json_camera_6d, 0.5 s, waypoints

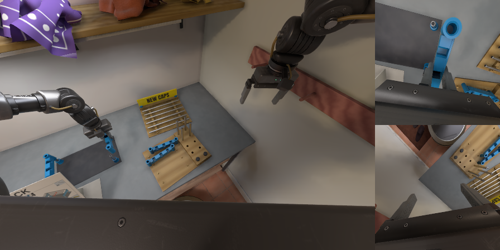R 265 -92 473, 0 57 82, -100 -2 1, 110. L -449 73 720, 0 58 82, 86 -42 29, 21. Base. Head 1 54. Camera 777, 0 -57 -82
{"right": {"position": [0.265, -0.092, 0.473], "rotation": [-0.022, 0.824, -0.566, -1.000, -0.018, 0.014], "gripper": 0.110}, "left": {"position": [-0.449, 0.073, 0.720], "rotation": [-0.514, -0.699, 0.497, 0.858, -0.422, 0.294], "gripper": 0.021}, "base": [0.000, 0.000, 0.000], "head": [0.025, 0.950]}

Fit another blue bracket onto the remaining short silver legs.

{"right": {"position": [0.264, -0.092, 0.473], "rotation": [-0.023, 0.824, -0.566, -1.000, -0.018, 0.014], "gripper": 0.110}, "left": {"position": [-0.481, 0.105, 0.750], "rotation": [-0.507, -0.702, 0.500, 0.862, -0.416, 0.289], "gripper": 0.000}, "base": [0.000, 0.000, 0.000], "head": [0.025, 0.950]}
